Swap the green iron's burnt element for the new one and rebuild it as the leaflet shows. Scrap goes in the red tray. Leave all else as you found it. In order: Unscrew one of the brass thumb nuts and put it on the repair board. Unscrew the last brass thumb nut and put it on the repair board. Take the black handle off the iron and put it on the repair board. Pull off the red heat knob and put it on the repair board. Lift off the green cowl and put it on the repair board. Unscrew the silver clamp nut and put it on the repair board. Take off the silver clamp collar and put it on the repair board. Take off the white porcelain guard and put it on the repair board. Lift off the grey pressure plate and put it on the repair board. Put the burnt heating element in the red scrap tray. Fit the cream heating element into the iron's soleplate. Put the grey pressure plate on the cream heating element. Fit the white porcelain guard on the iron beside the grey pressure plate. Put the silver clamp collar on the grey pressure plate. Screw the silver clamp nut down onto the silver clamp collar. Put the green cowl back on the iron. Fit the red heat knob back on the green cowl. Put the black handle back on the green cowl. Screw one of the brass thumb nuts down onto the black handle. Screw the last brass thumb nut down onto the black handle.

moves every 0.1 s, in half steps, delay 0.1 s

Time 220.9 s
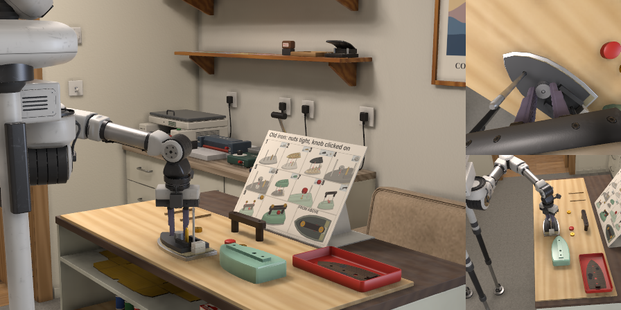C510 R464635709501599510599500488024e378559721

hold
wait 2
R500500500500500500510
R500500500500500500509
hold
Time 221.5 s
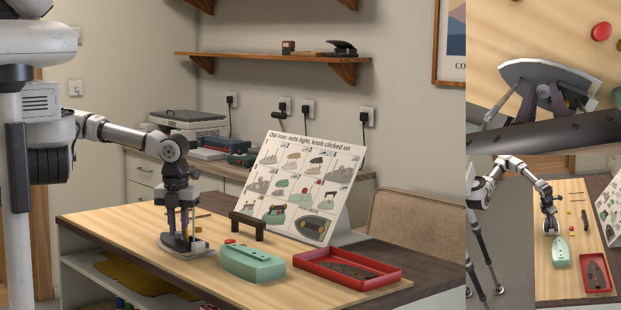C510 R464635709503599510595500470023e376559721

hold
hold
hold
R500500500500476500500
R500500500500436500500
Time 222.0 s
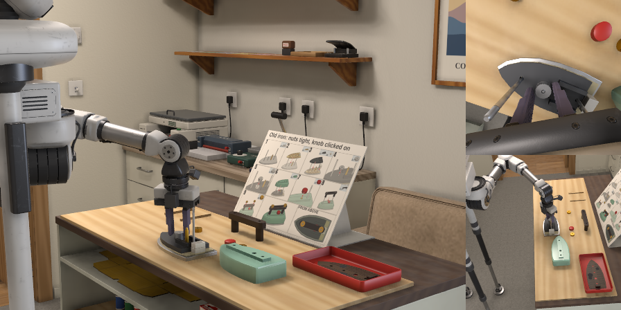C510 R464635709503599510595500470032e376559721

R500500500500404500500
R500500500500392500500e521502504
R498500499501390503500
R500500500499390502500
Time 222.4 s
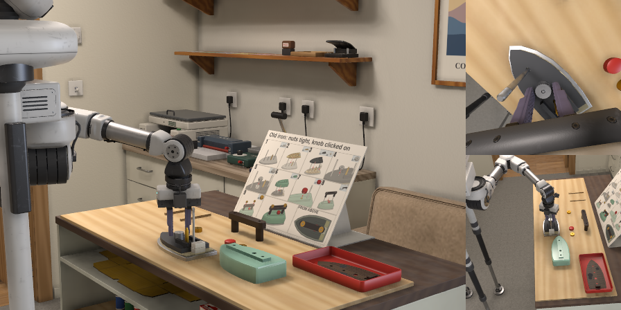C510 R464635709498599510596500528032e380559721

R500498500500392500500e512504503
R500500500500392500500
R500500500502414501484
R500500500502456501500
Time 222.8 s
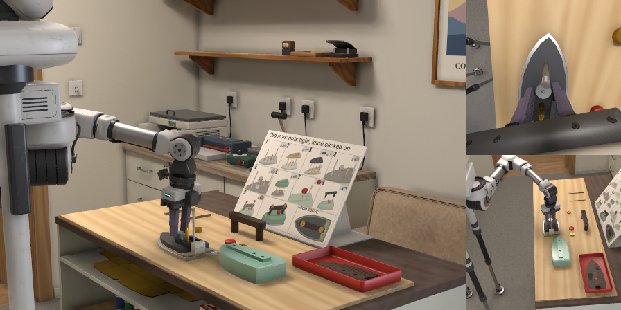C510 R464634709491600505548500588032e383559722

R500500500500488500500
hold
hold
hold
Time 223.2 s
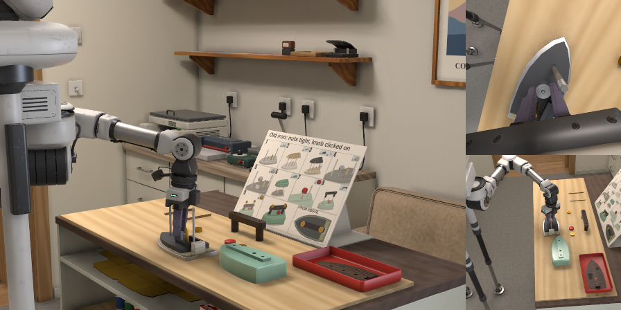C510 R464634709490599503530500595023e384559722

R500500500500508500492
R500500500500522500500
R500500500500532500500
R500500500500536500500
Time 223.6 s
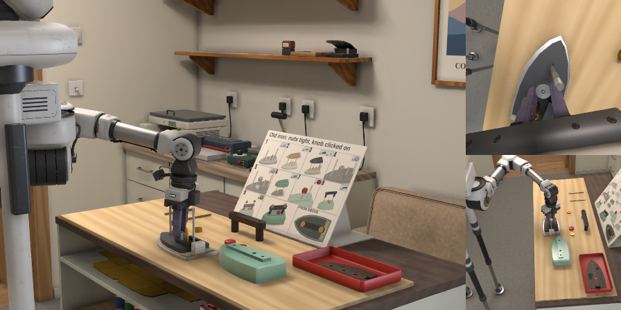C510 R464634709490599504539500592023e384559722

R500500500500536500500
R500500500500536500500
R500500500500536500500
R500500500500536500500
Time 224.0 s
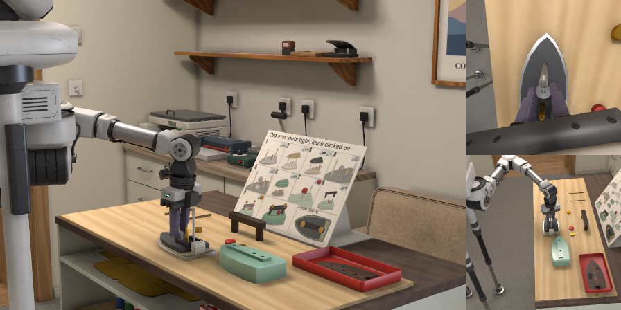C510 R464634709492599507562500579023e383559722

R500500500500536500500
R500500500500536500500
R500500500498536499500
R500500500498536499500
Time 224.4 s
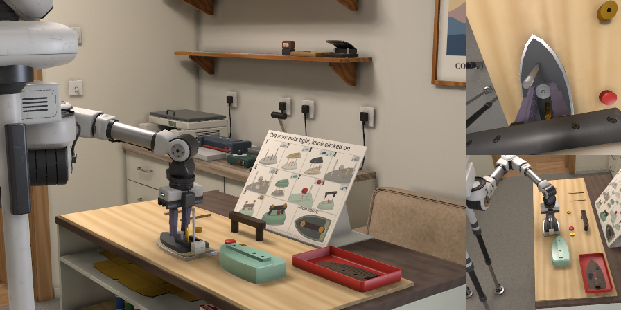C510 R464634709494599509580500560023e382559722

R500500500500536500500e493508500
R500500500500538500500
R500500500500538500500
R500500500500536500500
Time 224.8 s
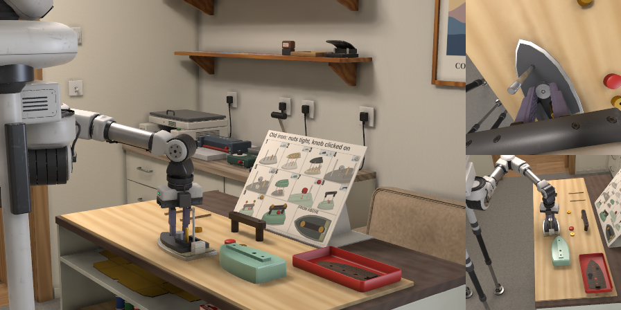C510 R464634709496599510593500537023e381560722

R500500500500530500500
R500500500500522500500
R500500500500516500500
R500500500500514500500
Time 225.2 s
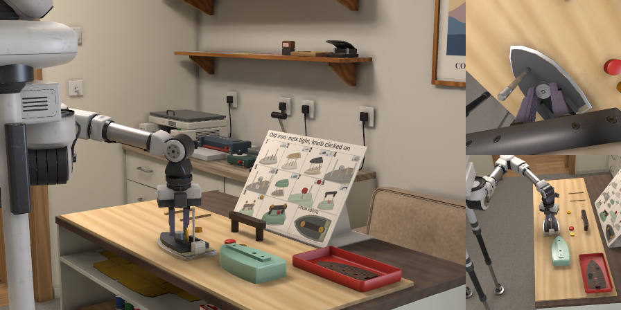C510 R464634709498599510598500519023e380559721

R500500500500514500500
R500500500500496500500
hold
hold
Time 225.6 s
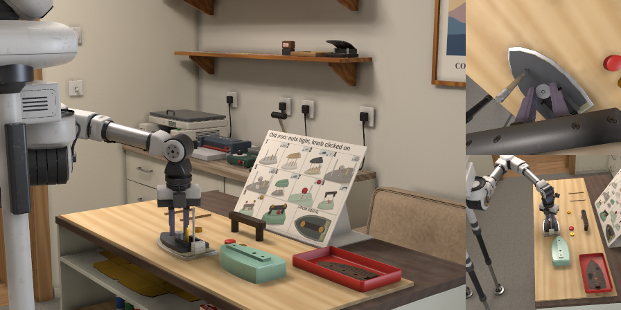C510 R464634709498599510599500516023e379559721

hold
hold
R500500500500498500511
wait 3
R500492500
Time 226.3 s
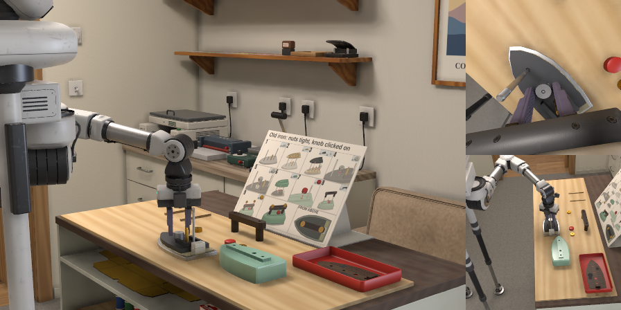C510 R464634709498599510599500517034e379559721

R500472500
R501446498500498500500
R506420494498492499500
R514406486496486499503
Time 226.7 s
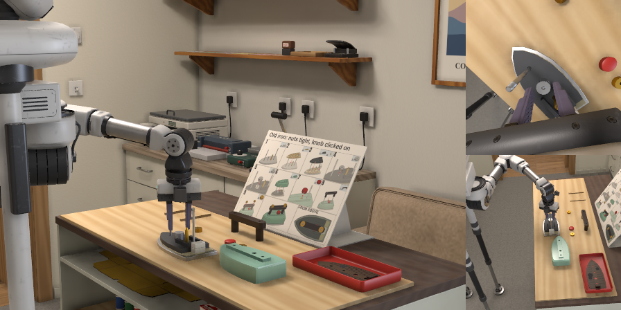C510 R464629709498599510598500518034e379556721

R530406469496482499500
R548420453496482499505
R564444439496482499500
R574470432496482499503
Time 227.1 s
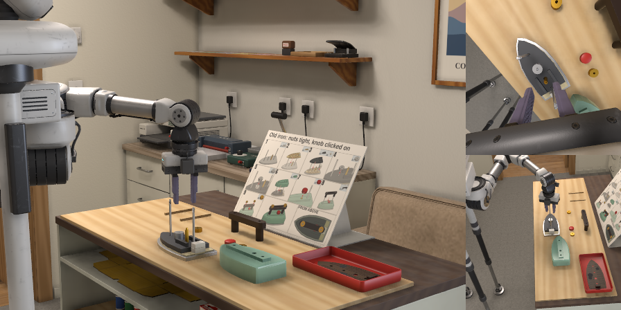C510 R470610703498600507596500529037e385547720

R579494425496482499500
R580510423497482498500
R579524425497482498500
R575534427497482498500
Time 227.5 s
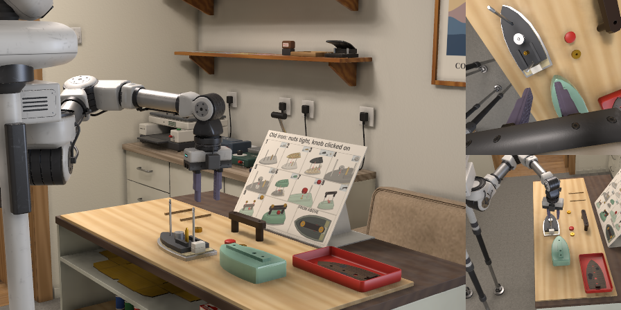C510 R487607688498600504591500542040e405543720

R573544431497482498500
R568548434497482498500
R558550442497484498500
R547548454497486498500
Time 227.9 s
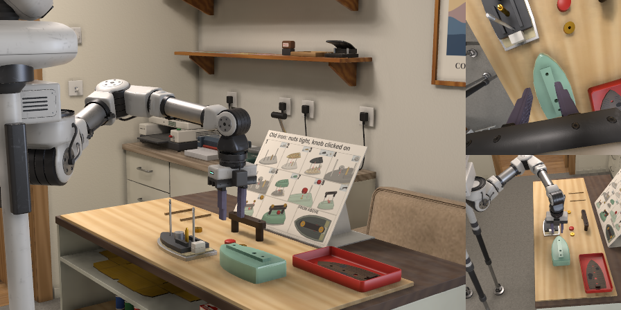C510 R502616674498600502585500553040e426546717

R535546468498490496500
R524538478499492497500
R513528487498494499500
R506518494
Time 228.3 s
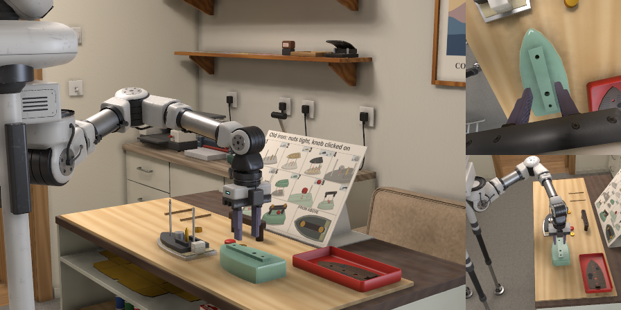C510 R510625666500600500580500560040e436551714

R501510498
hold
hold
hold
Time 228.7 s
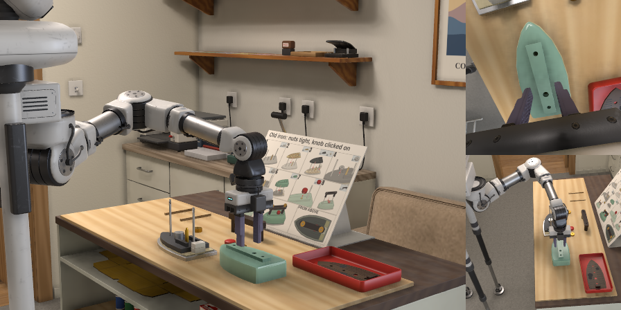C510 R511628666500600500579500561040e437553714

R500516500
R500530500501502498500
R500532500
R500520500
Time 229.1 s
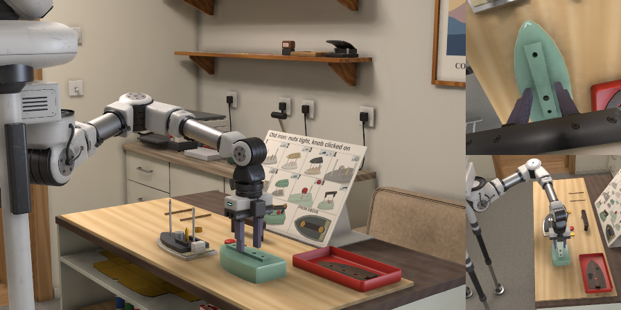C510 R511632666500600500580500560040e438554714

hold
hold
R502502501500500500478
hold
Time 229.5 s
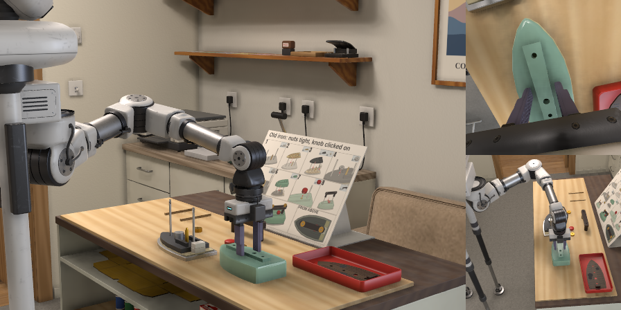C510 R511633666501600500580499560040e438555715

R500500500
hold
hold
hold
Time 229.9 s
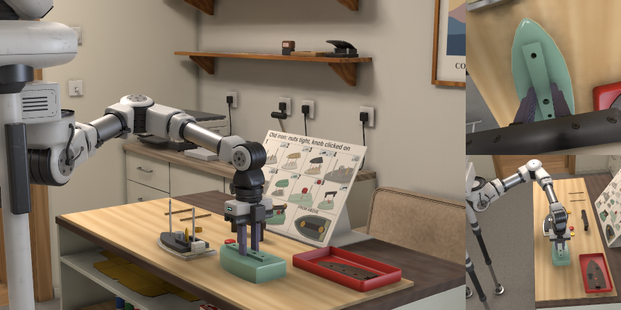C510 R511634666501600500580499560026e438555715

hold
R500500500500500500491
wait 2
R500484500
R500468500
R500446500
R499430502
R494412506
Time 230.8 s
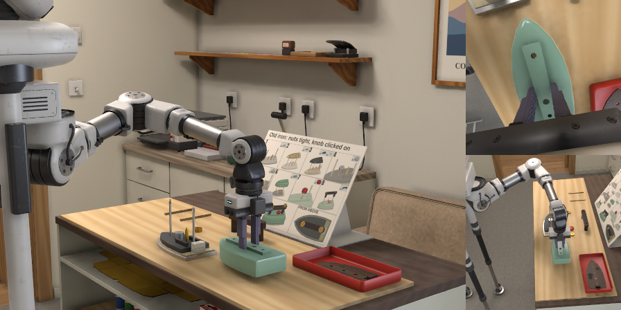C510 R511628666500600500580500560026e437552714

R486402514
R470402528
R457412539
R444426552
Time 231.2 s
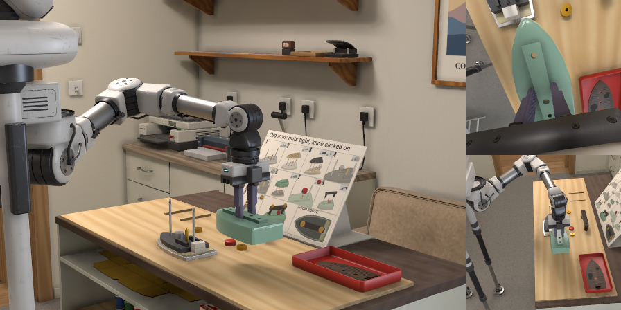C510 R507609669501600500580499560026e431543714

R436440561
R429454568
R426464571
R422478573
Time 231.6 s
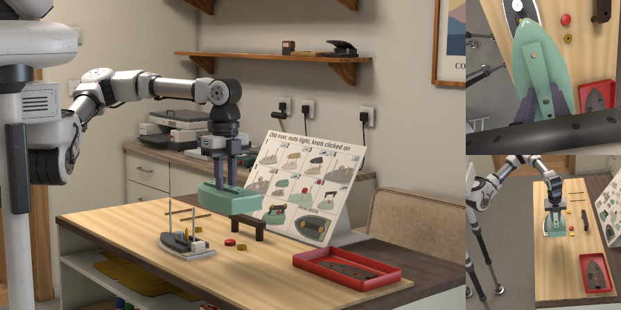C510 R495596681501600500580499560026e413538717

R422488573
R421500572500498500500
R424510572
R433528561
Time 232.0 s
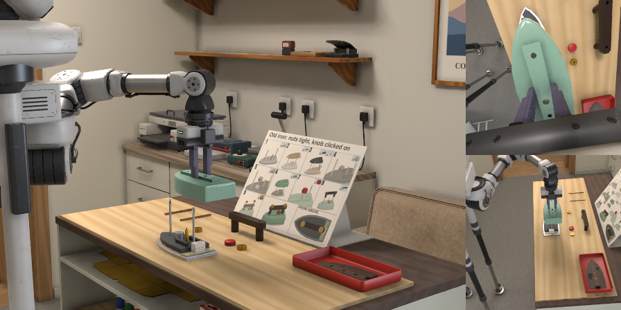C510 R478593695501600500579499561026e392541719

R449544548
R472556527
R491558511
R500546500
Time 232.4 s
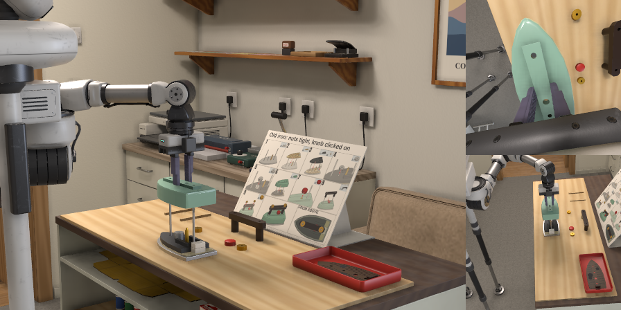C510 R467601706501600500579499561026e378547719

R501530498
R500512500
hold
R500498500
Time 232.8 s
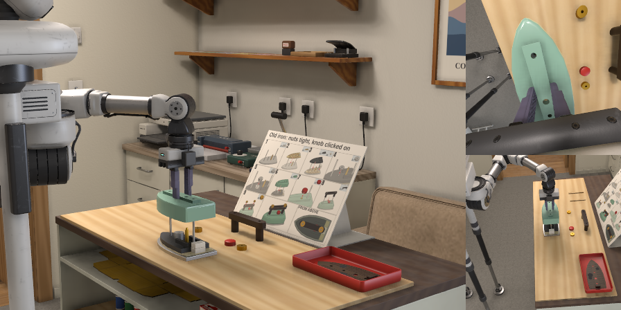C510 R467609706500600500579500561026e378550719

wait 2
R500500500
R500502500
R500506500
R500508500
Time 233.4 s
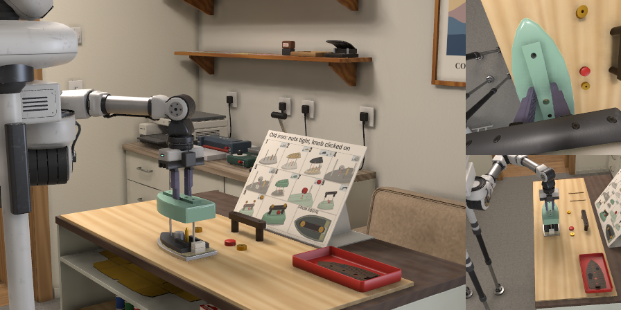C510 R467609706501600500579499561026e378551719

R500510500
R500510500
R498510499
R498508499
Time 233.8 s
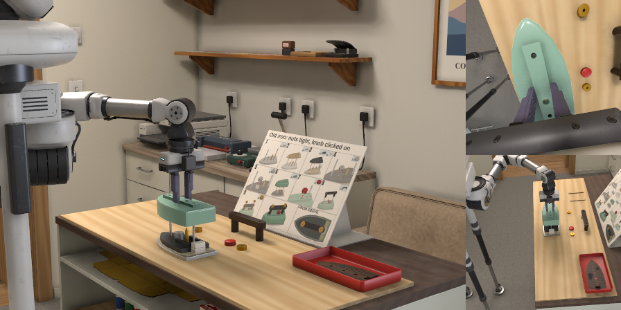C510 R467612706501600500579499561026e379552720

R500508500
R500510500
R500510500
R500510500
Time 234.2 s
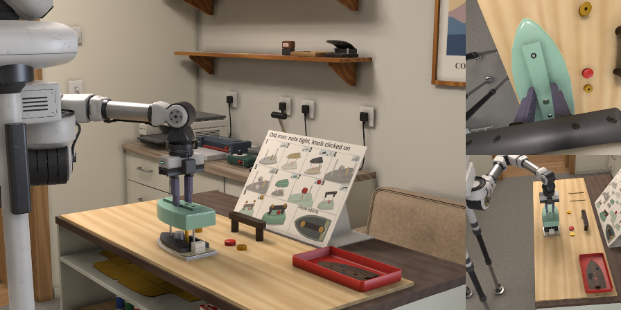C510 R467614706501600500579499561026e379553720

R500508500
R500508500
R500504500
hold
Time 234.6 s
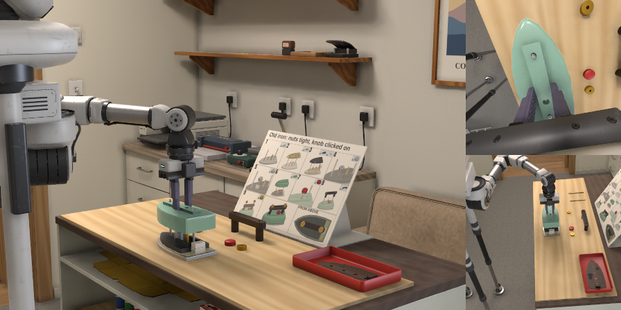C510 R467616706501600500579499561026e379554720

hold
R500514500
R500530500
R500536500
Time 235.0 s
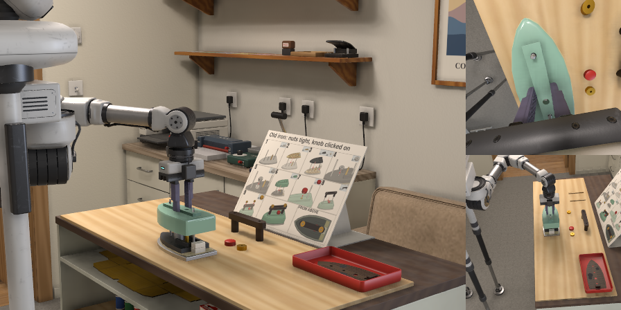C510 R467618706501600500579499561026e379554720

R500530500
R500528500
R498528499e501520503
R500530500e505522503
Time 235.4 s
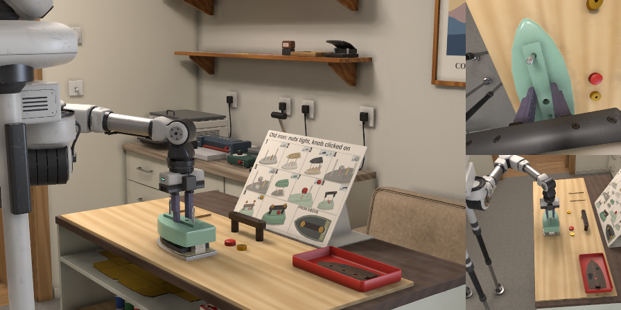C510 R467625706501600500579499561026e379558721

R500528500
R500520500
R498512499
R500504500
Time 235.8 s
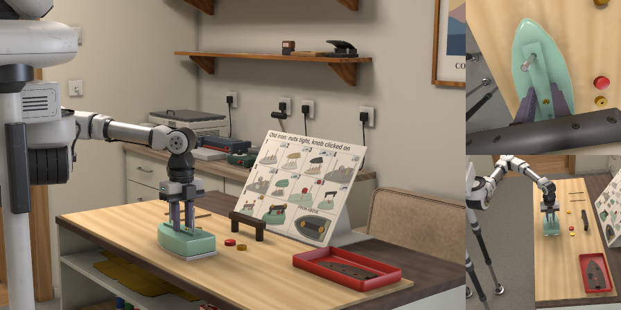C510 R467631706501600500579499561026e379562722

hold
hold
R500502500500500500515
hold
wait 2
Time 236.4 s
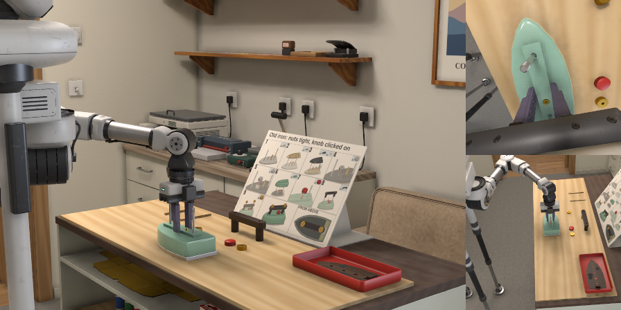C510 R467631706500600500579500561027e380562722

hold
hold
R500486500
R500464500
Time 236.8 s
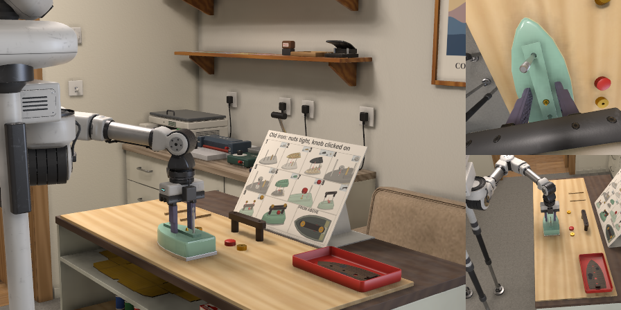C510 R467631706500600500579500561041e380562722

R519454508
R556460520
R587480531500500500503
R601506536
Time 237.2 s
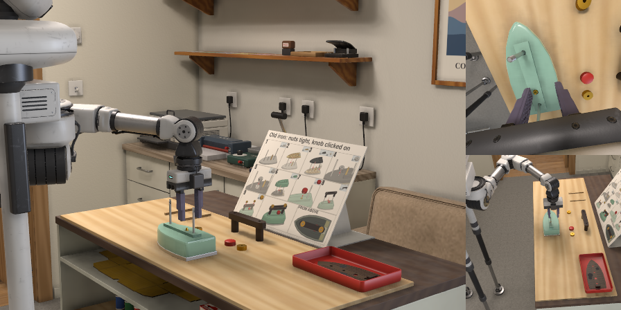C510 R474623708500600500579500561041e384558722

R597530535
R585544530
R566550524
R542550516
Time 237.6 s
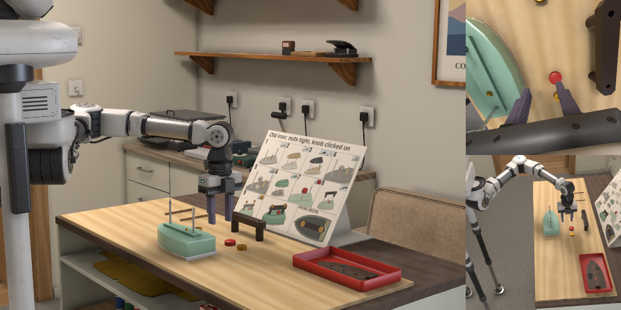C510 R493629715500600500579500561044e403561724

R522544510
R511534505
R504520501
hold
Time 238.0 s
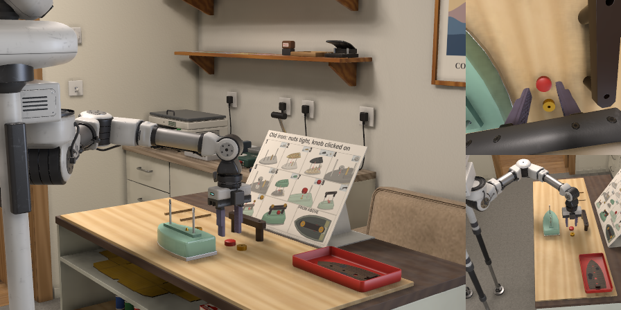C510 R498637717500600500579500561044e409566724

R500502500
hold
hold
R500518500
R500532500
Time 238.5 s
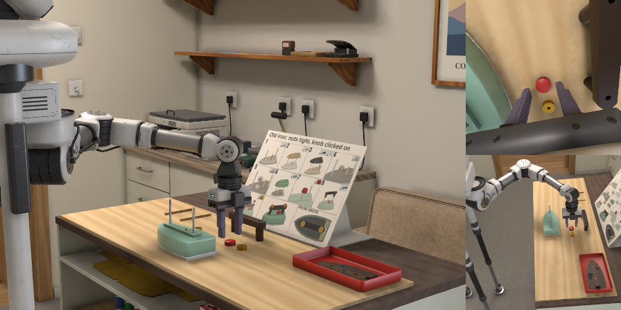C510 R498638717501600500579499561044e409567724

R502532501499500502500
R502520501
R500510500
hold
